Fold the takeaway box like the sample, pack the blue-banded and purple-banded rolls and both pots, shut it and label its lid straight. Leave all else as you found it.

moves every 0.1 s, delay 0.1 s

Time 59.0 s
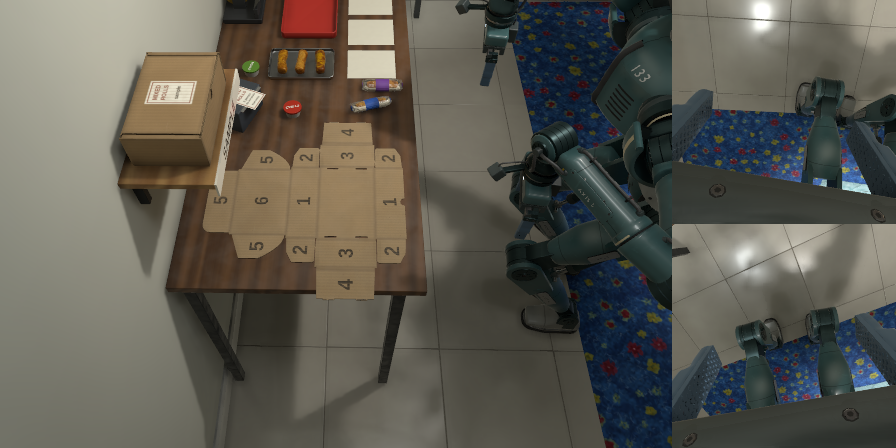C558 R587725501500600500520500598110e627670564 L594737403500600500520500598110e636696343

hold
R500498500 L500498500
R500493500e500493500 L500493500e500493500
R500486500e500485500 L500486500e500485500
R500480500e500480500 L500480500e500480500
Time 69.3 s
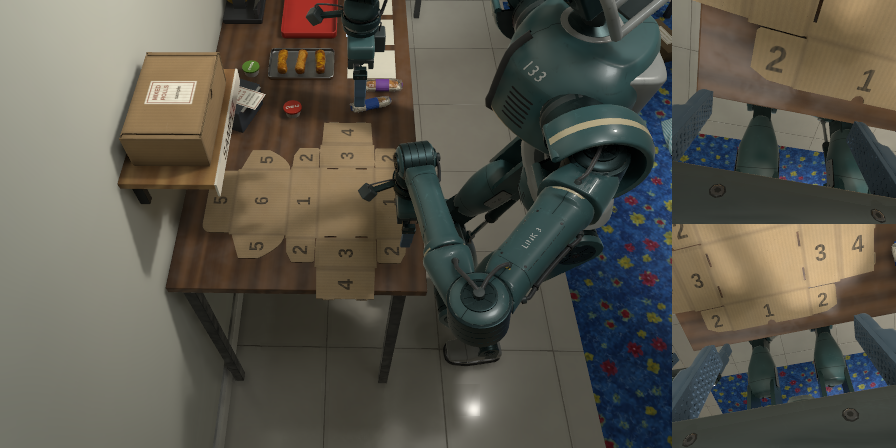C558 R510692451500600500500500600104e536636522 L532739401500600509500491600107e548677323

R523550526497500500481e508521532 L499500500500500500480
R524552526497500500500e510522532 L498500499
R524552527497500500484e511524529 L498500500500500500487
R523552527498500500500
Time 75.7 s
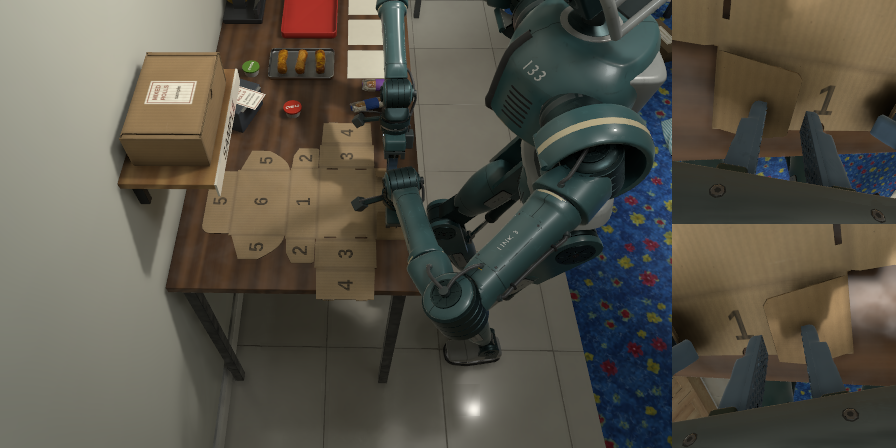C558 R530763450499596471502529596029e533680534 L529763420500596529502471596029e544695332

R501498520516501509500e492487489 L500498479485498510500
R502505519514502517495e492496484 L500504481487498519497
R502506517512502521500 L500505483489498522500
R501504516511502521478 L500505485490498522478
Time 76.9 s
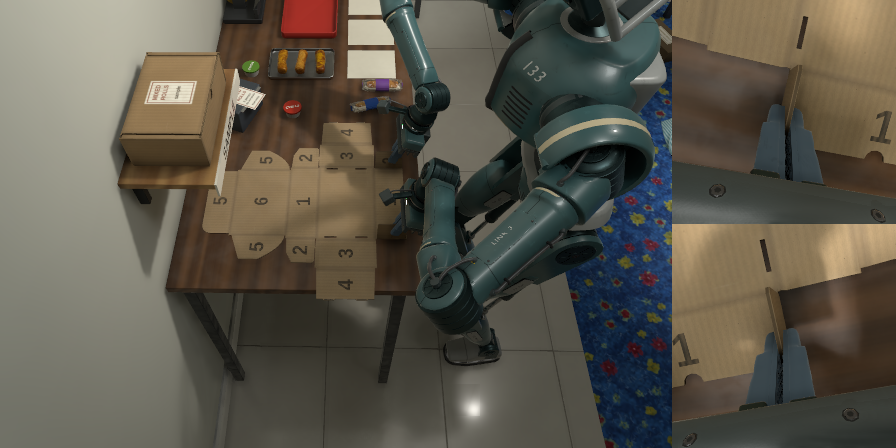C558 R531763461468595500502500600002e528678525 L529763408469595501502500600002e542695335

R488493503500501469500e507496515 L488493498497500468500
R486494503500501463500e506513511 L486493498497500463500
R484496503499501461500 L486495498497500461500
R483498503499500461500 L485497498497500461500
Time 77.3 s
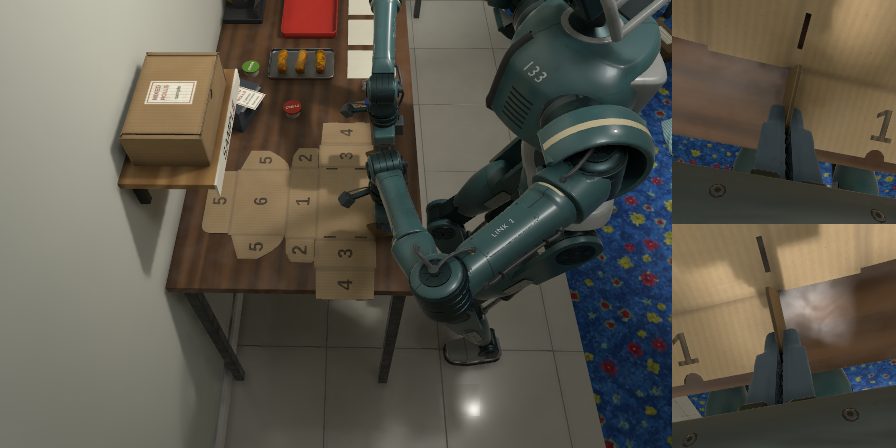C558 R526759462516599500502500600002e530676530 L524759408515599500502500600002e538689337

R484501502500500465500 L485500499498500464500
R485504502500500468500 L485502499498500468500
R489505501500500476524 L489503500499500476524
R495505501500500489500 L496503500499500488500
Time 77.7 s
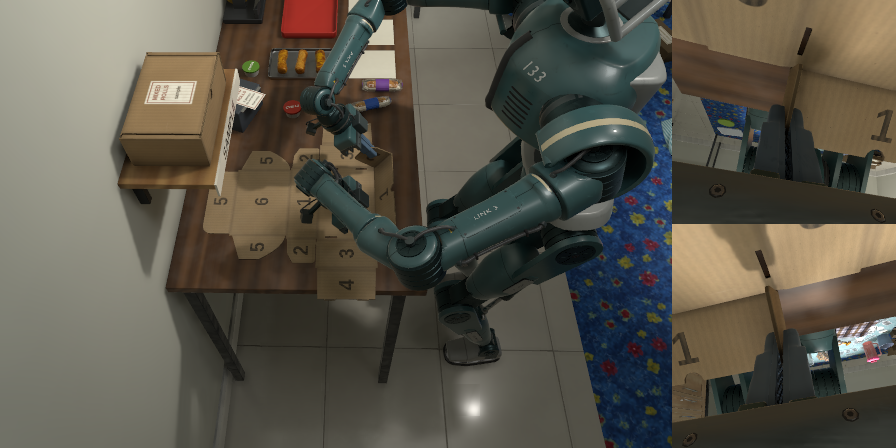C558 R519758462566575499502499600008e527687516 L517758408565576499502500600003e529694356

hold
hold
hold
hold
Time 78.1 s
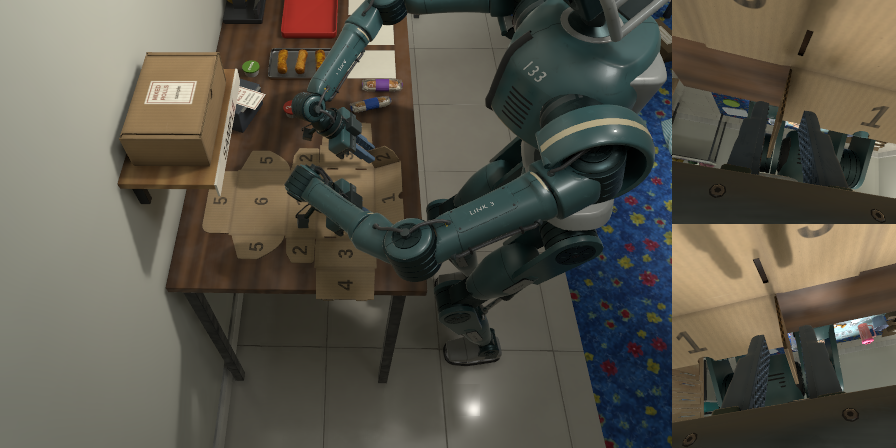C558 R519759462567574499502499600026e526688515 L517759408567574498502500600026e529695357

L499500500
hold
hold
R482496505499501510508 L482497495502500510508
R463494510498501521518 L463494489504500521518
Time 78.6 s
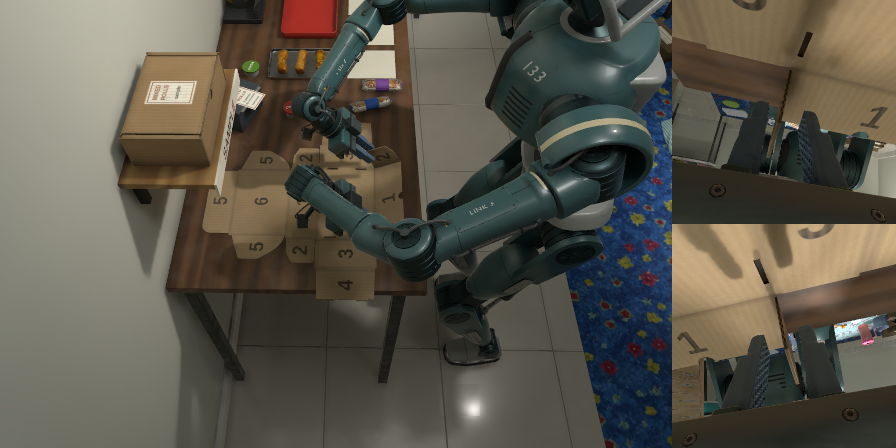C558 R518759462566575499502500600026e526688515 L516759408566575499502500600026e529695357

R451494513497501528500 L450495486505500528500
R446499515497501531515 L444500485505499530514
R443510516498502530500e504489514 L441510485505498529500
R444521516498502527504 L443521486504498527504
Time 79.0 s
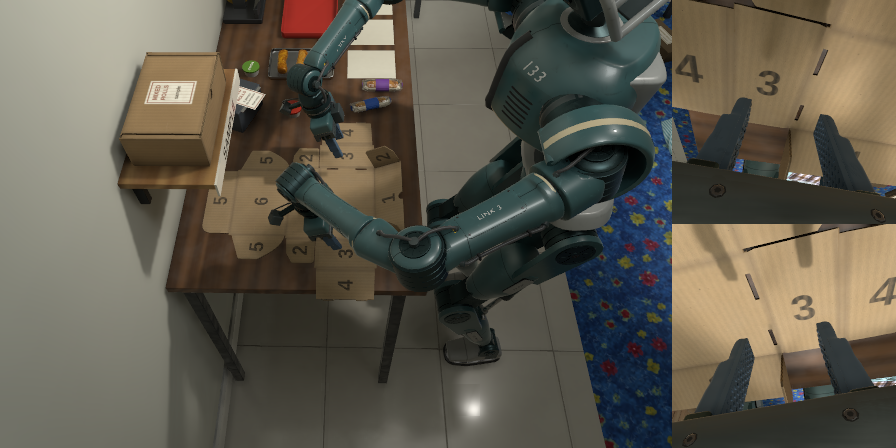C558 R496758468529596494503506600052e528680522 L494757401529596505502495600053e530688349

R453526514498501521500 L453527489503499522500
R468527510499501515500 L468528493502499515500
R484524505500501508500 L483525497501499508500
R495520501 L495521500
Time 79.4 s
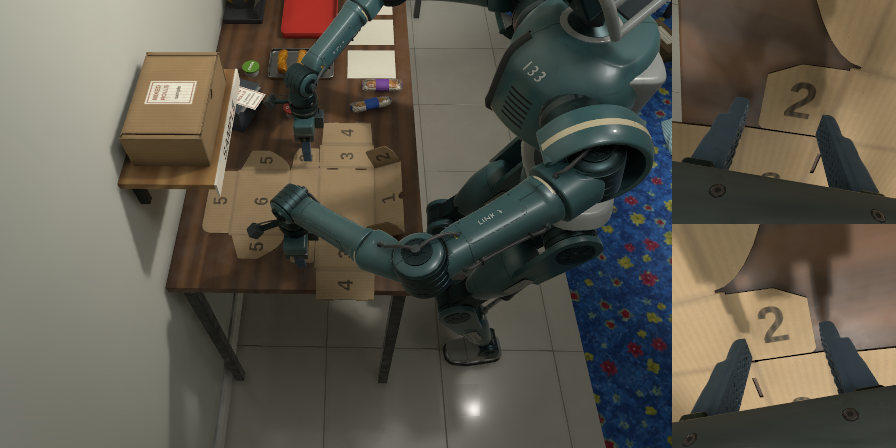C558 R478769473500600491503509600056e528684523 L475769396501600508502492600057e532692349

R500512500 L500511501
hold
L501506500
hold
R501504499 L501505501
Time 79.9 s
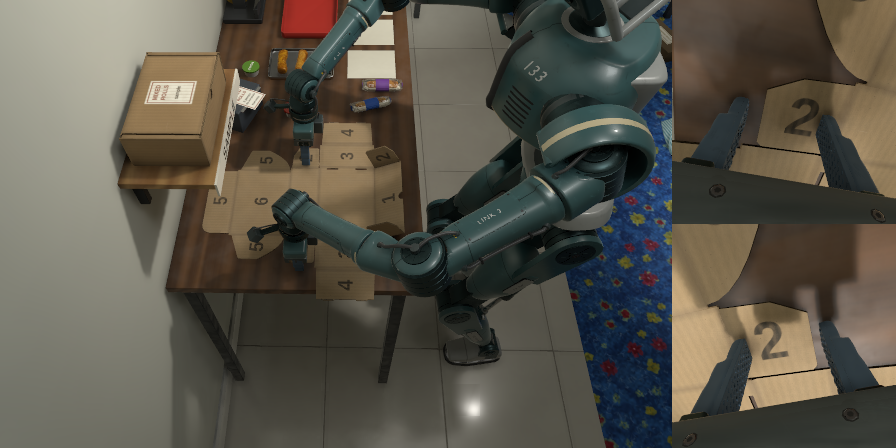C558 R477771473500600492503508600056e528685522 L475771396499600508502492600056e532693349

R499503497 L499504505
R497502495499499500500 L497502510
R497502492 L497502513
R498502491 L499502510
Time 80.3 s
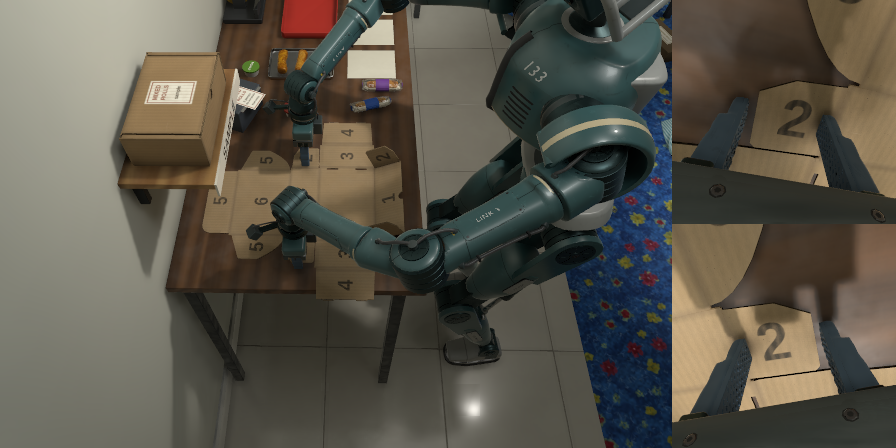C558 R477771472500600492502508600057e528685522 L474771399500600507502493600057e531693351

R499501493 L501501507
R500500495 L501500505
R500496495 L501496504
R500491495 L501492504
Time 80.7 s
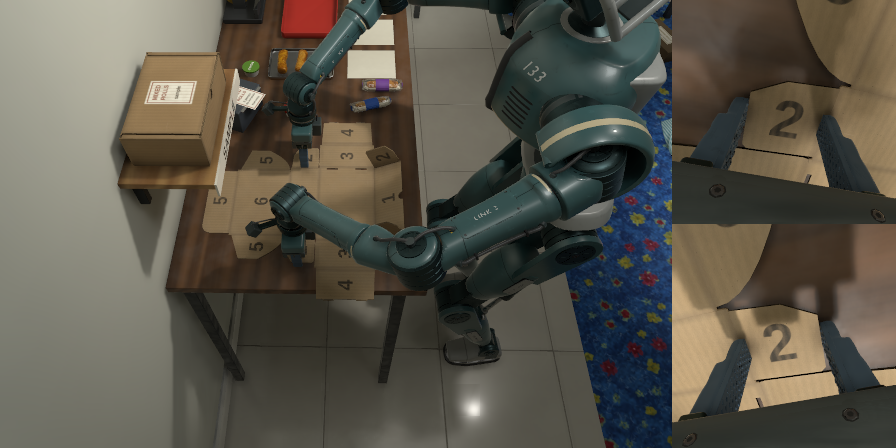C558 R476771471500600493502507600057e528685520 L474771399500600507502493600057e530693352

R500489495 L501489505502500500500
R501489495 L501489505
R501490495 L501490505
R501492496 L501492504
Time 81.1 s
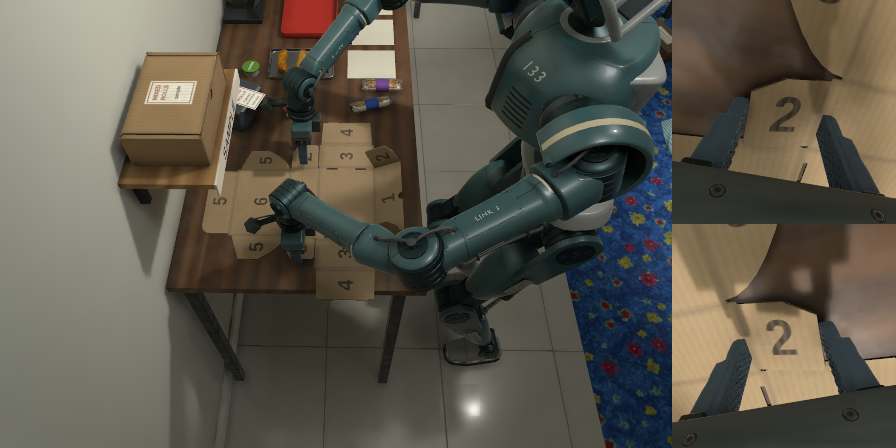C558 R476767471499600492502508600057e528683521 L474767400500600508502492600057e530691351

R501497501 L501497499
R501503506 L501503493
R501511507 L500511493
R500515505 L500516496
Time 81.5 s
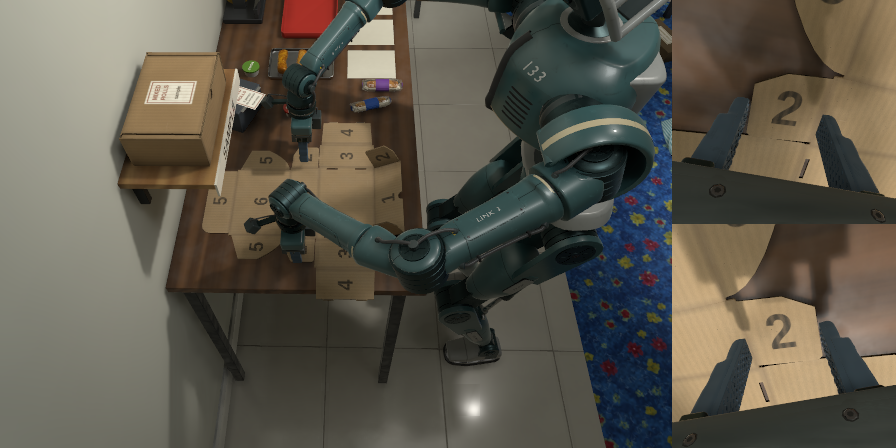C558 R477767472500600491502509600056e528683523 L474766398500600509502491600057e531691350

R500512502 L500512499
R500506499 L500505501
R500501495 L501501505
R500499492 L501499508
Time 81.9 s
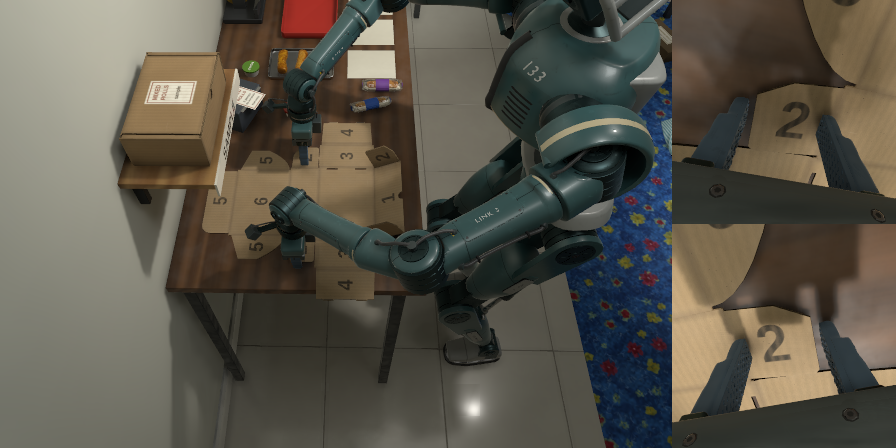C558 R476771472500600491502509600056e528685522 L474770398500600509502491600057e531693351

R500494492 L500494507
R500488493 L500488507e497491501
R500485490 L501485509
R500484487 L501484513
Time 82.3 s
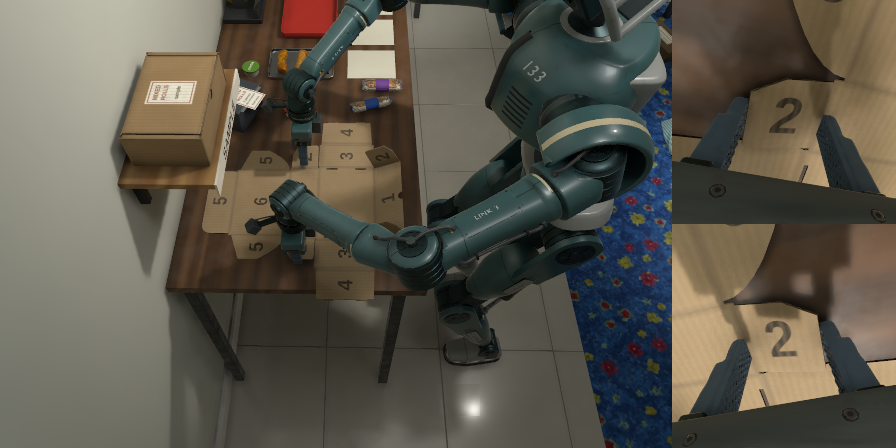C558 R476768471500600493502507600057e528684521 L474767400500600507502493600058e530691352

R500484482 L501485518
R500485476497499500490 L501485523503501500490
R500489471494499500500 L501489529507501499500
R500495470491500500488 L501494531510500499485
